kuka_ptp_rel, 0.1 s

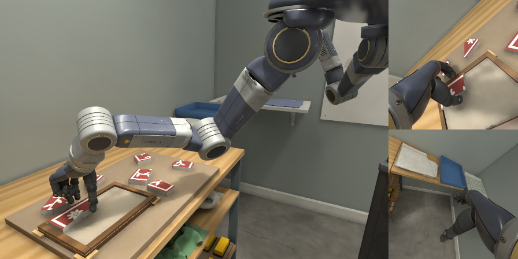R joints 43 62 -25 100 39 -114 8, 508 -326 1177, 0 0 -100, 100 0 0, 96, tips 15 -12 123, 21 106 124, 4 106 125, -13 107 122, -28 104 102. L joints 30 41 61 83 -2 -88 -65, 335 614 917, 1 0 -100, -91 -42 -1, 59, tips 15 -10 125, 24 -84 126, 6 -84 126, -10 -40 64, -22 -39 59. Torso joints 655. Base. Camera -235 653 1253, 81 -51 -29, -54 -84 0

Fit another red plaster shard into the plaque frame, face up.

L: PTP_REL {A1 -1.83, A2 0.01, A3 -0.19, A4 2.59, A5 -0.83, A6 -1.07, A7 2.33}
L: GRIP(71.3)
L: SET_ring({ring_x 0.0, ring_y 0.0, ring_z 1.1})
